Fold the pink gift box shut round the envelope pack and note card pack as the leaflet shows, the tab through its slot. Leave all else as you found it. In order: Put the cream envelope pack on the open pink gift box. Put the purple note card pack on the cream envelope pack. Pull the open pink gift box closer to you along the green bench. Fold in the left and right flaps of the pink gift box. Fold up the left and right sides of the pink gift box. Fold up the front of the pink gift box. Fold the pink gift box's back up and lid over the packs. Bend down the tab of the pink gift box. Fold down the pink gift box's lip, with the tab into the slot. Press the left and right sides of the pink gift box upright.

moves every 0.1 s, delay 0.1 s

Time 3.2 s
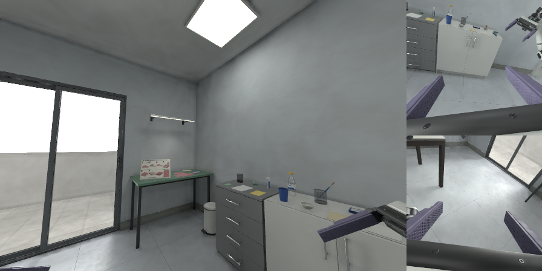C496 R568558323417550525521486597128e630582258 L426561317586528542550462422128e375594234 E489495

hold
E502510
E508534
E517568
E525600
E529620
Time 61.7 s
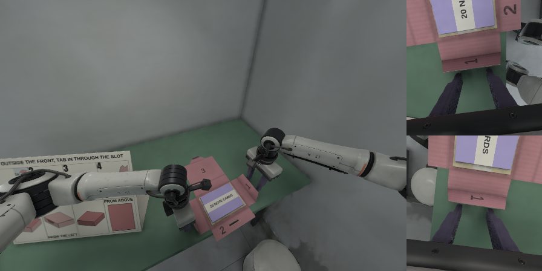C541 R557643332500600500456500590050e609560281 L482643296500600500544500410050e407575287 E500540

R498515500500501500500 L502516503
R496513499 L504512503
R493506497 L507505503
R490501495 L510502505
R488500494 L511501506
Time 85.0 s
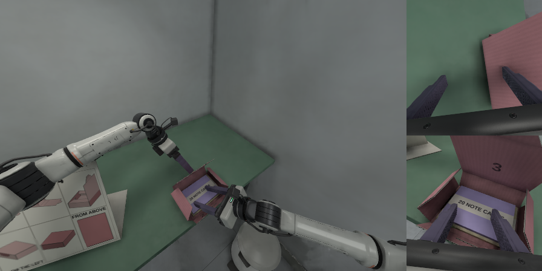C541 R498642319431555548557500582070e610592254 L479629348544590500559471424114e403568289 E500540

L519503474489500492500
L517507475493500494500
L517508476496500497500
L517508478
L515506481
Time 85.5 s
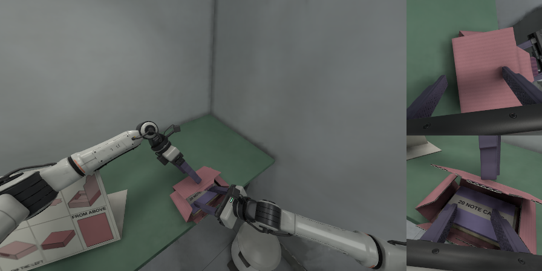C541 R498642319431555548557500582070e610592254 L489631334554583486554453430114e404574286 E500540

L509503489
L502501497
L500501500
L500501500
R503508499
R504501496e501500497
R508492492498500497500e505498493
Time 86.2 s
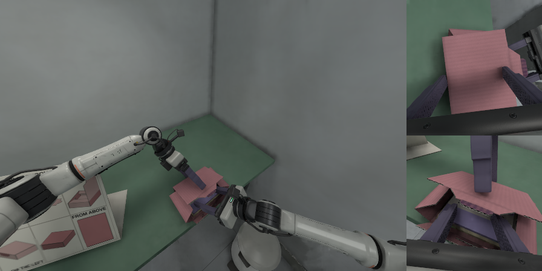C541 R498642319431555548557500582070e610592254 L492632330554583486555453430114e403575285 E500540

R517483483497500495500
R527480476495501493500
R533487477491506490500
R535495483488511487500
R534502490486514485500
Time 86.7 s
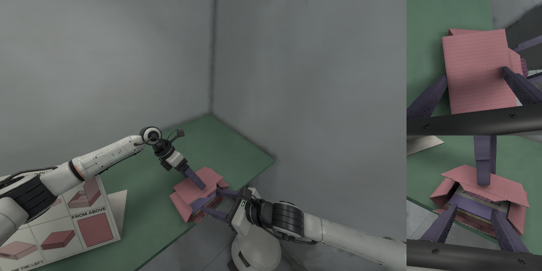C541 R509635310440566545560500580070e618585249 L492632329554583486554453430114e403575285 E500540

R531506495486516485540
R520511490488514487500e486507517
R508515485490510490500
R493521483493505493500
R481524486496502496500
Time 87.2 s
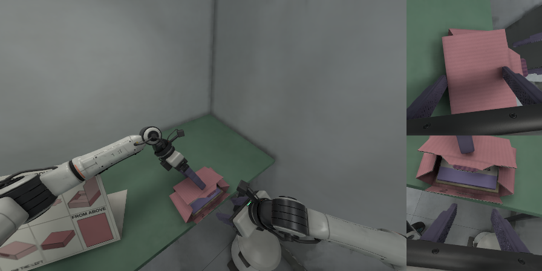C541 R521639303468587538578501563081e614587255 L492632329554583486554453430114e403575285 E500540

R479516499
R482506512
R486499517
R488496516 L500501500501500500500
R490495513 L501503498504500503500
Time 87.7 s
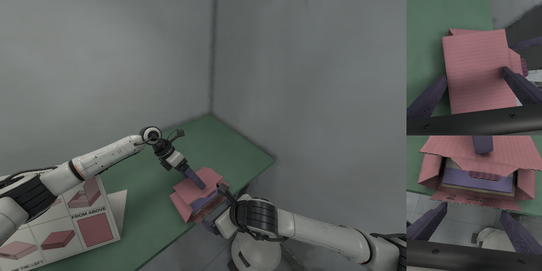C541 R512645305472589536579500561110e603595260 L492632329554583486554453430114e403575285 E500540

R492495510 L502505495508500506500
R495497507 L503507494510500508500
L504508494511500509500
L505507494510500509500
L505506494509500508500
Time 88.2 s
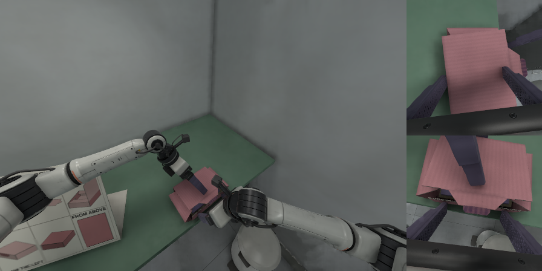C541 R509644309472589536579500562110e599595264 L493635328544590500559471425114e402574285 E500540

L504506495508500506500
L503506496507501505500
L502506497506501505500
L501506499505500505500
L500504500503500503500
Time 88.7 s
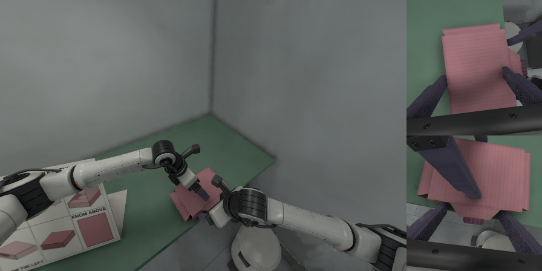C541 R509644309472589536579500562110e599595264 L495638326532594515561491421115e404574286 E500540

R501500499499500500500 L500505500
R508500491496499499500
R516499481492498499460
R517496479488497499460
R514493482485497500460
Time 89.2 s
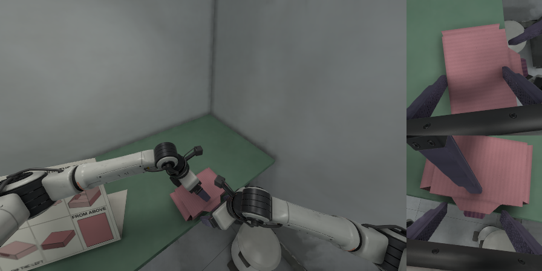C541 R511643306472591532578502562110e602593263 L495637325531594516561494421115e405574287 E500540

R509491489484497500500
R504492495485497501460
R501495499491498501460
R500498500497499500460
R500500500499500500460
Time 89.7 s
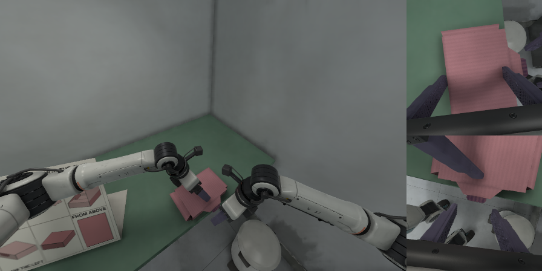C541 R516639299470595506575519564070e604589266 L495637325531594516561493421115e404574287 E500540

R500501500500500500460
R500501500500500500460
R500500500500500500476
hold
hold
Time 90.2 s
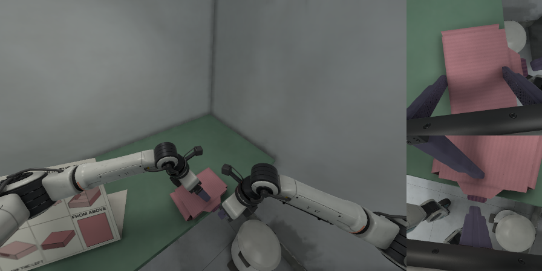C541 R516639299470595505574520564000e604589267 L495637325531594516561493421115e404574287 E500540

hold
R498499501494499499500
R496498502489498499500
R496498503492498499500
R497501503
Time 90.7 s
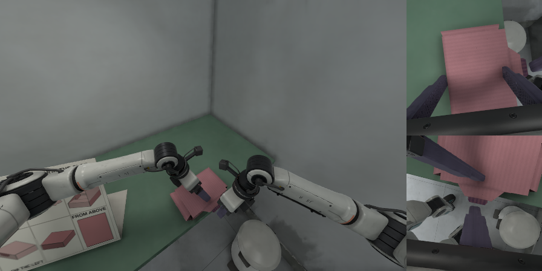C541 R515638300471596495574525563000e601588270 L495637325531594516561493421115e405574286 E500540

R497506504
R496509505501500501500
R495511506506500505500
R495510507512500510500
R495508507514500512500
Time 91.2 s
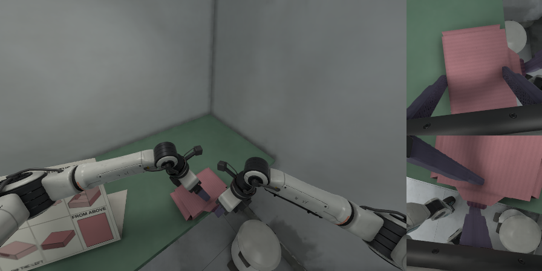C541 R513643302467595500572525565000e600590269 L495637325531594516561493421114e404574286 E500540

R494505508515501512500
R494503509515501513500
R494501508515500513500
R495500507515500512500
R495499507515500512500
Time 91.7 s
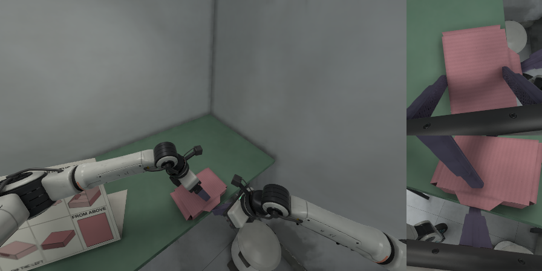C541 R511645305447581524567522571000e611591254 L495637326531594516561494421114e404574287 E500540

R496498506515500511500
R498498504513500510500
R503500498504501502500
R509503493494503492500
R510499491490504487500
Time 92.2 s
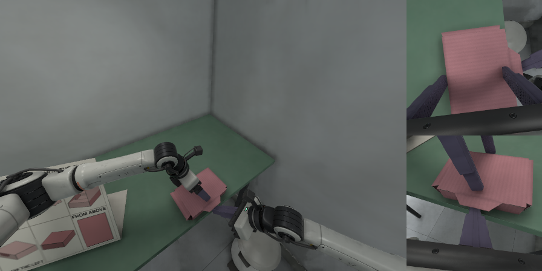C541 R511645306439570538565517574000e616591242 L495637325531594516561494421115e404574287 E500540

R509495490490504486500
R506492491490503486500
R505491494490503485500
R503489497491503485500
R501489498492503486500
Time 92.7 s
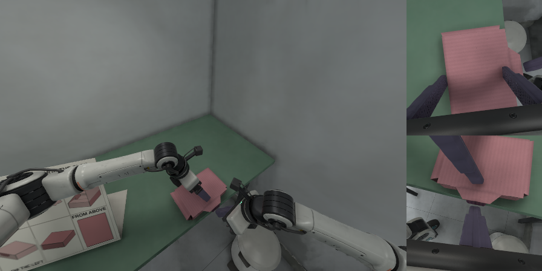C541 R514641302459587528573512567000e609594252 L495637325531594516561494421115e404574287 E500540

R501493499495502491500
R501498500498500496500
hold
hold
R498496502497501494500
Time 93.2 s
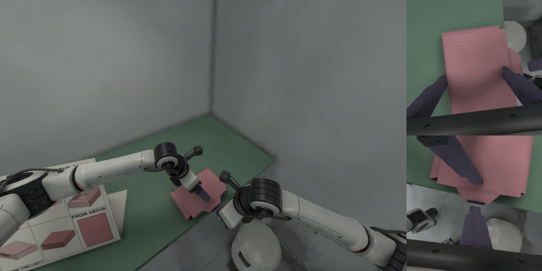C541 R515638301473594522576507564000e601595262 L495637325531594516561493421115e404574287 E500540

R496492504494502489500
R493494508494501489500e469494532
R493500509495501491500e476489528
R495508507497501495500e488490518
R498514503499500498500e498496505
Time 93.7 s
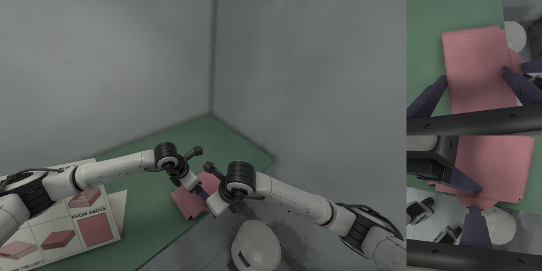C541 R512637304489598514578500562000e590593274 L495637325531594516561493421115e405574286 E500540

R499515502
R499514502
R498515503
R498513504 L498504501
R497505505 L498502501499499500500
